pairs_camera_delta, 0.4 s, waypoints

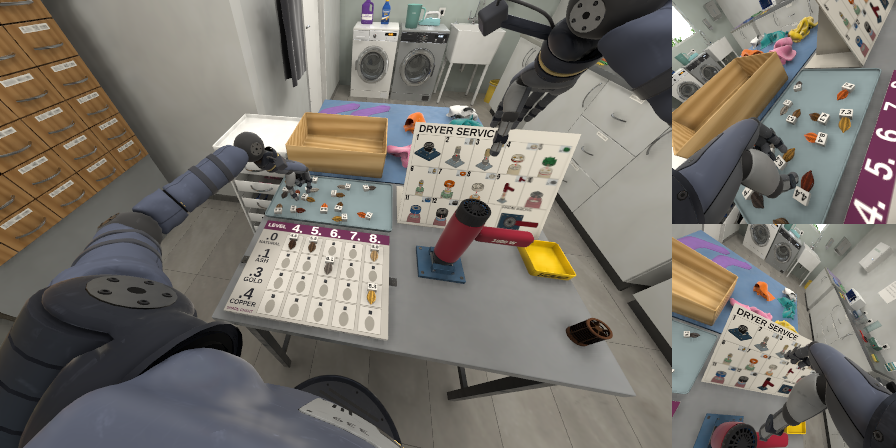R 306 -169 425, 0 66 75, 46 -67 58, 96, tips 15 -12 123, 21 106 124, 4 106 125, -13 107 122, -28 104 102. L -111 -101 736, 13 74 66, -70 54 -47, 19, tips 15 -23 125, 15 -71 126, 7 -43 74, -10 -40 66, -21 -39 59. Base. Head 27 49. Camera 549, 0 -66 -75

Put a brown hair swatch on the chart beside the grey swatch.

R: position x=+0 y=+0 z=+0 | L: position x=-2 y=-16 z=+37 rotation rx=-1.6 ry=-7.9 rz=-11.0 thumb thumb_x=+0 thumb_y=+1 thumb_z=+0 index index_x=+0 index_y=+0 index_z=+0 middle middle_x=+0 middle_y=-1 middle_z=+0 ring ring_x=+0 ring_y=+0 ring_z=+0 little little_x=+0 little_y=+0 little_z=+0 | base forward=+0 left=+0 turn_left=+0.0 | head pan=+0.0 tilt=-0.1
